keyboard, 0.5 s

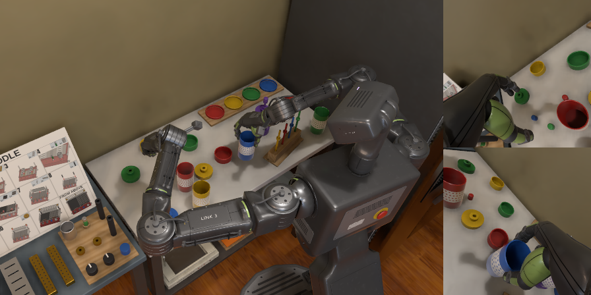R 151 1166 1064, 0 100 -1, -81 0 58, 51, tips 15 11 125, 24 77 125, 9 78 125, -10 40 61, -21 40 55. L -144 1119 927, 1 100 0, 64 0 -77, 77, tips 15 -1 124, 23 -92 125, 6 -93 125, -10 -40 66, -21 -39 59. Base. Camera 2148, 4 75 66, 100 -5 0

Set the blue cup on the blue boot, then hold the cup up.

R> d8 r85 w94 x15 thumb -3 -19 16 index 2 11 6 middle 0 11 6 ring 0 1 -2 little -1 1 -3 L> x1
